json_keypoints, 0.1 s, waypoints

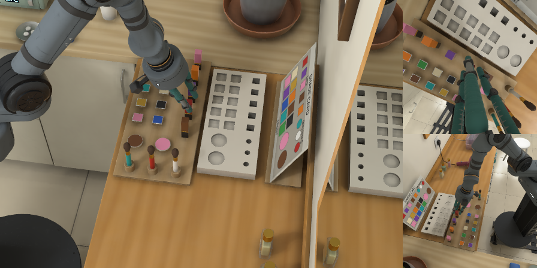R 600 1 87, 33 2 -94, 69 -68 23, 34. Base. Camera 237 -1028 1477, 21 54 -82, 94 -35 1
{"arm": {"points": [560.1, -0.9, 200.0, 580.8, 20.1, 80.5, 618.5, -17.2, 92.9]}, "base": [0.0, 0.0, 0.000]}

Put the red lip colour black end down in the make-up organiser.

{"arm": {"points": [561.2, -1.4, 196.6, 588.1, 14.1, 79.1, 614.0, -11.6, 87.7]}, "base": [-0.1, 0.1, -0.001]}
